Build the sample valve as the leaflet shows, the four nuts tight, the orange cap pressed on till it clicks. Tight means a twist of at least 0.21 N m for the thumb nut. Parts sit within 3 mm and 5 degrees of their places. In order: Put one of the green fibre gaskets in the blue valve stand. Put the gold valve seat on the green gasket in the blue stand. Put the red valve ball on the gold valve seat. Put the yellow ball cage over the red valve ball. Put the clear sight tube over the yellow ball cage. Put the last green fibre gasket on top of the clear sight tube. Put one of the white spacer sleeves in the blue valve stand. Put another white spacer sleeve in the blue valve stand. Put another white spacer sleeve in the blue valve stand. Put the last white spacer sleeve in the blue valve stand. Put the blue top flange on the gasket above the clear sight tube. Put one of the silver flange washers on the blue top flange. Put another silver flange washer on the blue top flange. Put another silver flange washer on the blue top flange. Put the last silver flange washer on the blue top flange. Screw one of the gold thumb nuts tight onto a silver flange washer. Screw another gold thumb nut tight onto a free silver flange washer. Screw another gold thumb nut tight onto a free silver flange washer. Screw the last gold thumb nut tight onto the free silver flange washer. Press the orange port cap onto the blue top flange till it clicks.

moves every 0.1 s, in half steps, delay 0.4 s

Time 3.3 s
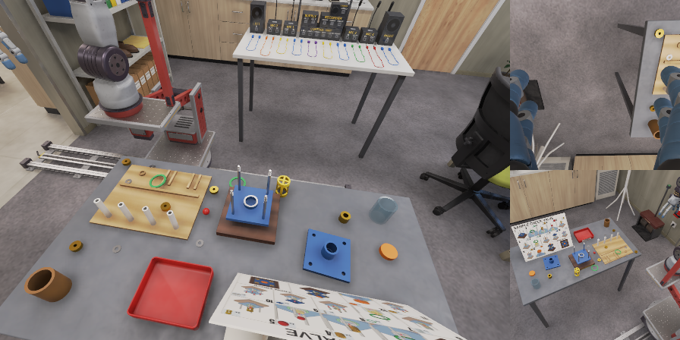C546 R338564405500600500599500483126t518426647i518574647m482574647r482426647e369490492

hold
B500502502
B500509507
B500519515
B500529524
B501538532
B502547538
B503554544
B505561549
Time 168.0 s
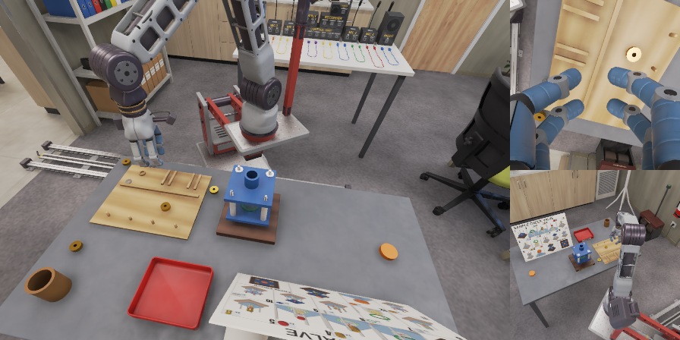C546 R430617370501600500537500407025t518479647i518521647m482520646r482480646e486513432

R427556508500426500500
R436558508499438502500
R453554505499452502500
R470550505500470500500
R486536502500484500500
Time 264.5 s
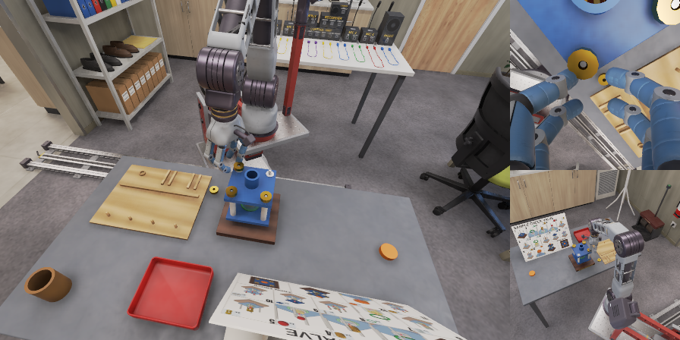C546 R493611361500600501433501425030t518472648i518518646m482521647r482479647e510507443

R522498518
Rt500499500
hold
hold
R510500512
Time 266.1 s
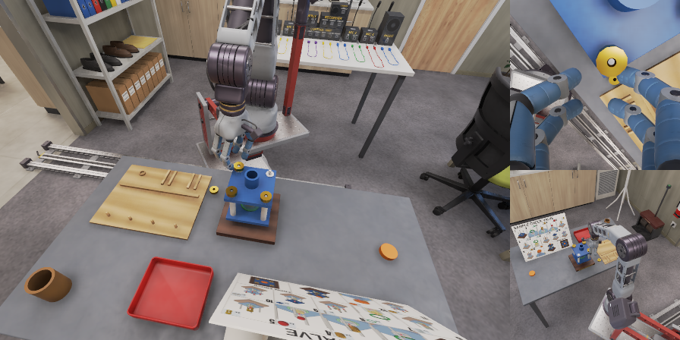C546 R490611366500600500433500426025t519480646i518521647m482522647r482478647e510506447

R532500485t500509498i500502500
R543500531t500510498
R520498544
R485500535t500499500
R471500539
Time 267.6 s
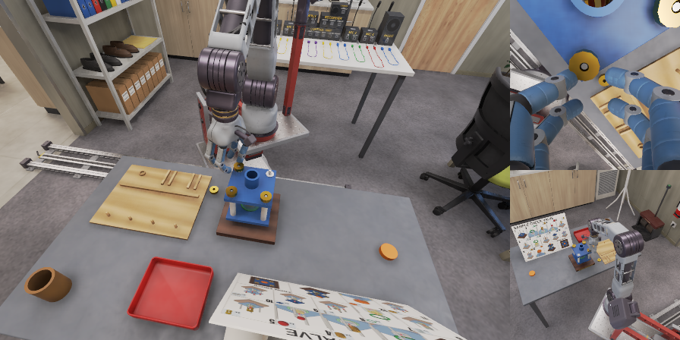C546 R493611361500600501433501425031t518472648i518519646m482522647r482479647e510507442

R485500535t500500499
R471502539t500498501
R476500548
R468502515i500489498
R456502471t500499500i500486498
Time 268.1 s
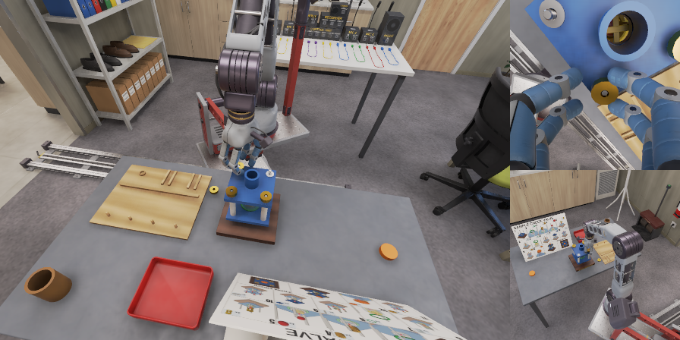C546 R498611363500600499433499426025t519482646i518523647m482522647r482478647e512506446

R480502456i500490498
R515500465i500498500
R529500461i500502500
R525502450498500499500t501505499
R532500485498490499500t501509498
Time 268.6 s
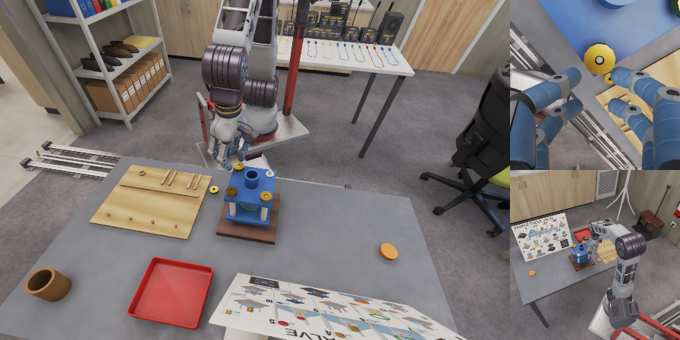C546 R490611364500600500433500426025t518478647i518519646m482522647r482478647e510506444

R541500530498480499500t501512497
R518496545497474501500
R480500526500472500500t500501500
R467500503502472501500t499498501
R477502493503474499500t499497501i500495499
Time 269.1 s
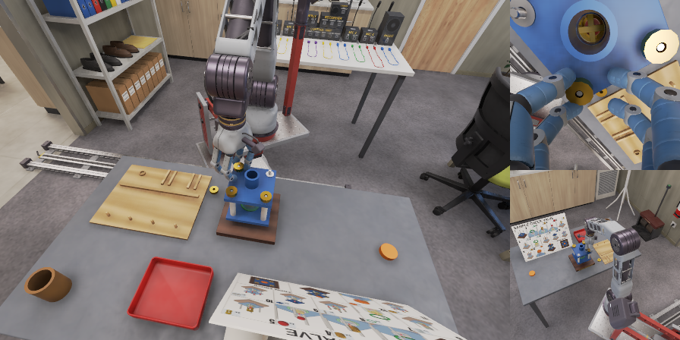C546 R498611361500600500439500421025t519480646i518521646m482522647r482479647e511507443

R488502492500484500500i500494499
R496500496500494500500t500499500i500494499
hold
hold
hold
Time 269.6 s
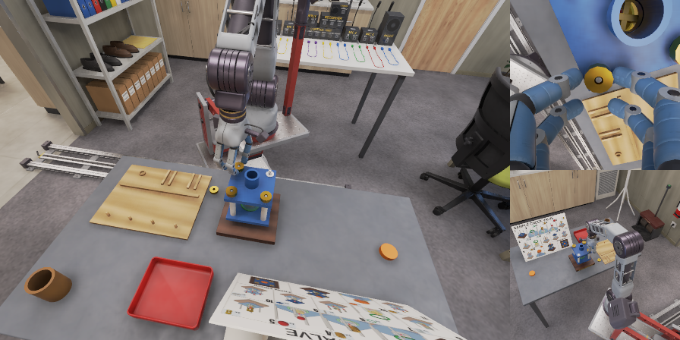C546 R494611362500600500457500410027t518479647i518522647m482522647r482479647e510507444

Ri500499500m500496500r500504500
Rm500494500r500506500
R499500502500508500500
R501500503500522500500m500494500r500506500
R503500504500534500500m500494500r500506500
R504500504500540500500t500513495i500481493m500483492r500517492
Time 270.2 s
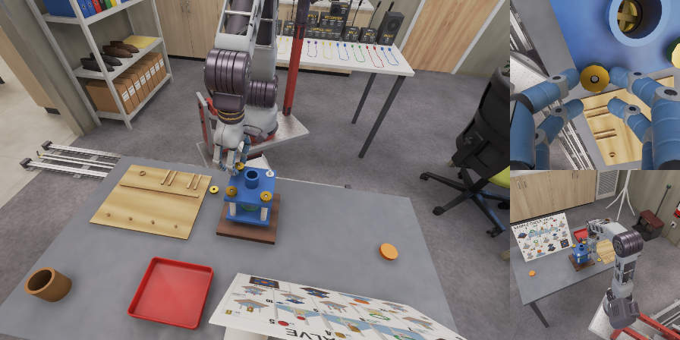C546 R494611362500600500457500410027t518479647i518522647m482519647r482481647e510507444

R504500506500540500500t500525489i500465482m500468481r500531481
R506500505500540500500t500532482i500455471m500462471r500538471
R506498505500540500500t500531483m500467476r500532476
R504498504500540500500t501531483i500456472m500467476r500533477
R504498504500540500500t501530484r500532477
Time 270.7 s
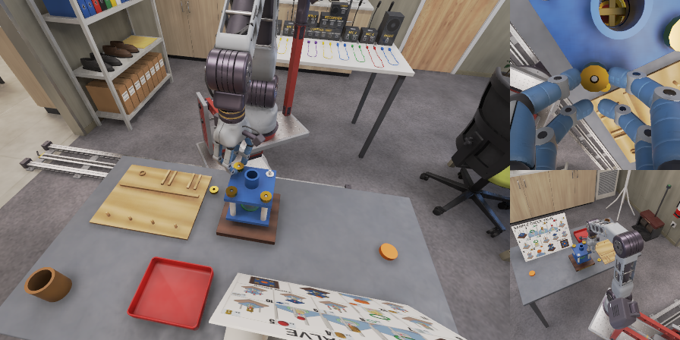C546 R494611363500600500432500427021t518482646i518519646m482505643r482495642e511506444

R505498503500540500500
R505498503500534500500
R504498502500526500500
R504498502500518500500
R502498501500514500500
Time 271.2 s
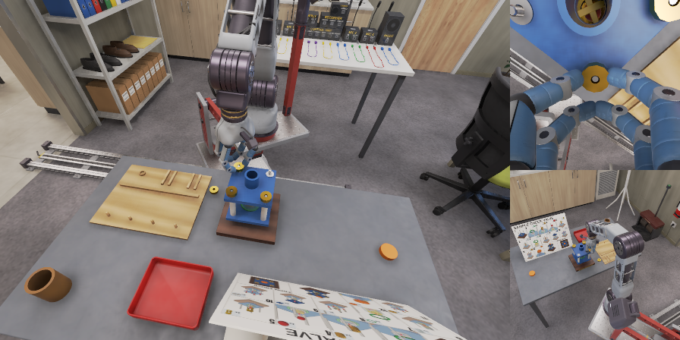C546 R496611364500600500411500454020t517483645i518519646m482505642r482496642e511506445

R502498501498514499500
R502498501498514499500
R504498502500516500500
R504498502500516500500
R504498502500516500500
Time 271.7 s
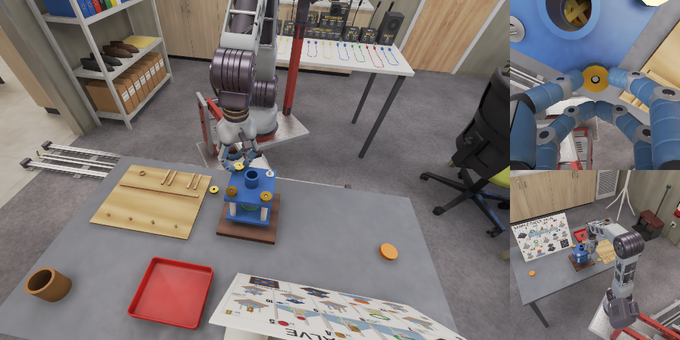C546 R496611364500600500406500465020t517483645i518519646m482505642r482496642e511506446

R502498501500514500500
R502498501500514500500
R502498501500514500500
R504498502500516500500
R504498502500516500500i499455472
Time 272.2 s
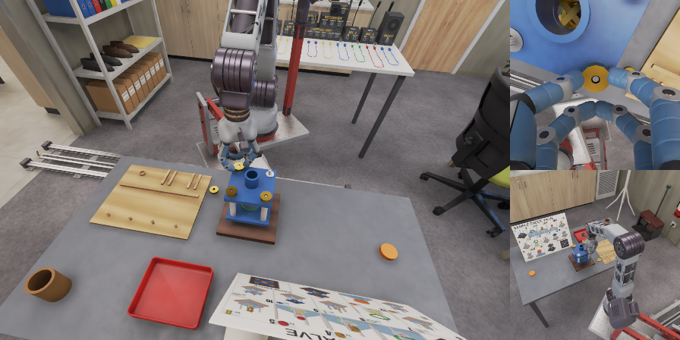C546 R497611364500600500403500478020t517483645i518519646m482505642r482496642e511506446

R504498502500516500500i499455472
R504498502500516500500i498455472
R504498502500516500500i498455472
R502498501500514500500i498455472
R500500500500498500500i498455472
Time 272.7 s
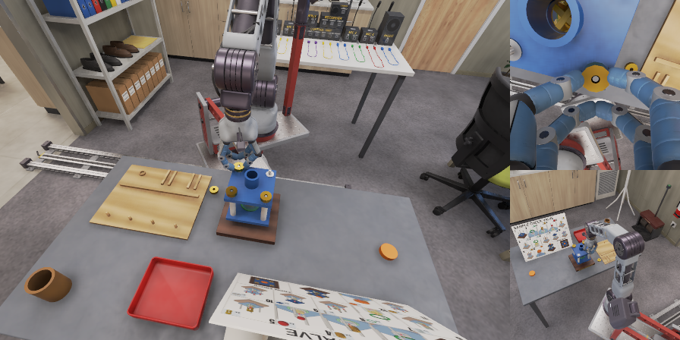C546 R497611364500600500401500488020t517483645i518519646m482505642r482496642e512506446

Ri498455472
Ri498455472
Ri498455472
Ri498455472
Rt501522490i498466483m500476485r500524485
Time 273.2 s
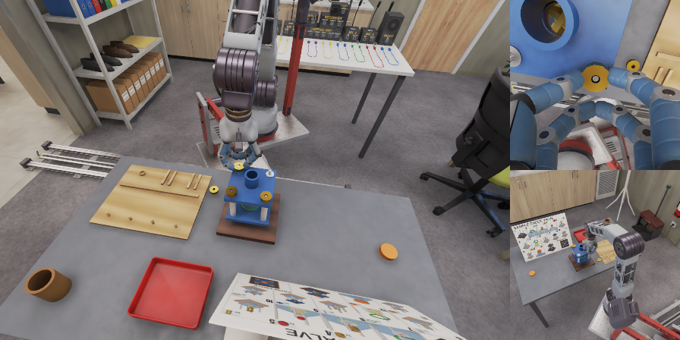C546 R497611364499600500400499491020t517483645i518519646m482505642r482496642e512506446

Rt500507498i499489497m500492497r500508497
Rt500499500i500500501m500500501r500500501
Ri500501500m500500499r500499500
Rt501499499m500500499
R500500500500500500500i500500499m500500499r500500499
Rt500497499i500502499m500502499r500498499
R500500500t500492500i500506499m500511501r500489501
Rt501489502i500509500m500517503r500482503
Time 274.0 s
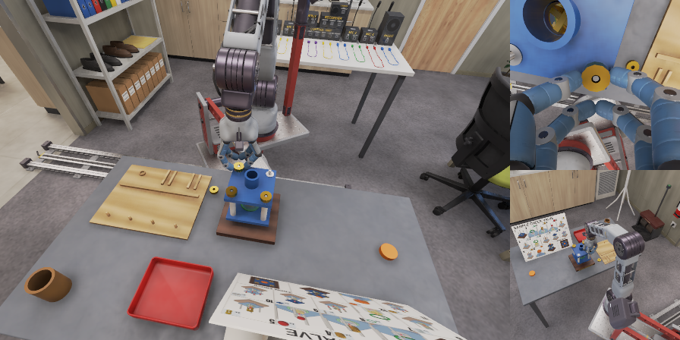C546 R497611364499600500400499492025t517480645i518522647m482507643r482493643e512506446

Rt501493501i500506500m500517503r500483503
Rt501498501i500502500m500512502r500488502
Ri500499500m500506501r500494501
R500496500m500503501
R499476502500502500500r500498501
R497456501501508498500
